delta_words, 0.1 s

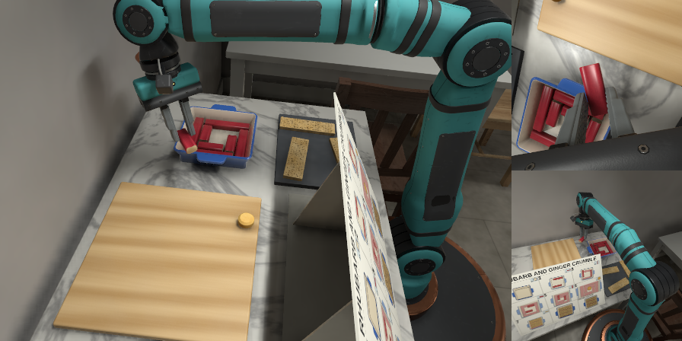R -109 474 592, 23 96 -14, -87 14 -47, 23. Base. Camera 606, 5 69 72, 100 -7 0

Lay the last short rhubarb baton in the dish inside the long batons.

R right 17 away 31 tipaway 1 ccw 12 tipright 1 close 6 B500500500
